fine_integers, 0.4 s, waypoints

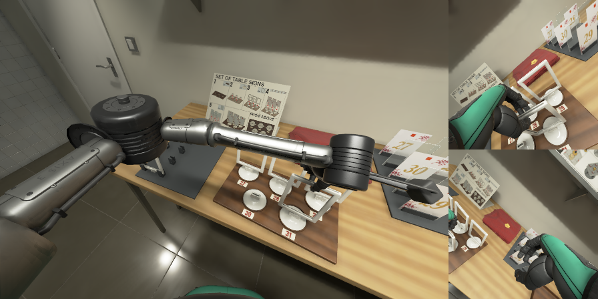R 239 -471 454, 1 0 -100, 98 -21 1, 22, tips 15 28 124, 24 65 125, 6 65 125, -10 40 66, -21 39 59. L 360 -212 215, 6 -2 -100, -91 41 -7, 8, tips 14 -33 124, 24 -56 126, 6 -57 125, -10 -43 56, -22 -42 51. Base. Head 4 41. Camera 98 6 566, 73 6 -68, 8 -100 0
23889,-47100,45396,24418,19698,124,2193,1469,2828,12394,2399,6504,12539,602,6540,12518,-992,3991,6579,-2140,3901,5933,36032,-21164,21515,-16878,26030,-830,829,1416,-3326,12380,2413,-5599,12557,568,-5711,12505,-1042,-4275,5629,-2199,-4180,5119,0,0,0,759,7185

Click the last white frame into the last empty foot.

23969,-47109,45385,24433,19710,54,2216,1473,2808,12397,2418,6498,12555,601,6557,12525,-994,3996,6580,-2082,3891,5878,36036,-21221,21428,-16870,26037,-777,2675,1513,-2555,12398,2413,-6699,12557,568,-6711,12505,-1038,-4108,6427,-2206,-4076,5495,-5,-8,2,759,7185
